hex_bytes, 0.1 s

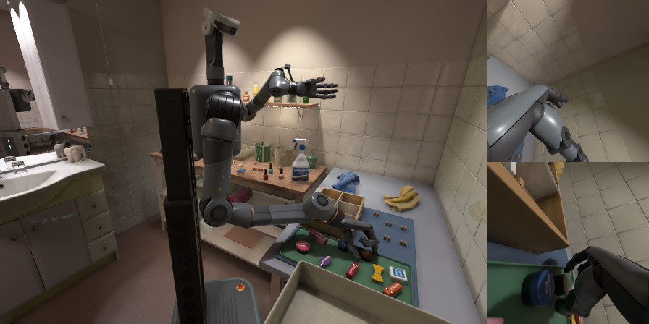R 405 517 592, 29 79 -54, 96 -23 18, 32, tips 15 13 123, 27 80 125, 6 44 75, -13 40 67. L 365 -16 1001, 70 -14 -70, -71 -30 -64, 96, tips 17 13 122, 29 -106 123, 6 -107 125, -18 -107 121. Base. Camera 552, 0 32 95, 100 1 0

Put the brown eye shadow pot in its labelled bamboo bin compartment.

800800800800800800BA97F38198007F37E6800800800800800800800800800800800800800000800800800800800800800800800800800800800800800
